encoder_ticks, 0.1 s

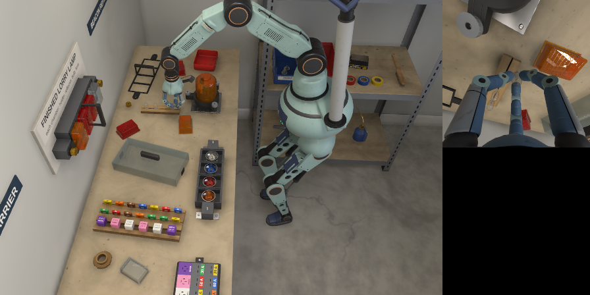R joints 6 40 87 1 44 -82, 543 -61 65, 0 -1 -100, 25 97 -1, 13, tips 0 -13 146, 13 7 146, -13 7 146. Torso joints 271. Base. Camera 506 1306 1323, -8 -65 -76, -99 12 0
2116,2505,3042,2055,2553,1115,13,0,-13,146,13,7,146,-13,7,146,271,0,0,2048

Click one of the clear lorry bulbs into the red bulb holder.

2069,2466,3080,2046,2555,1276,0,0,-1,140,-2,-2,137,2,-1,138,271,0,0,2048
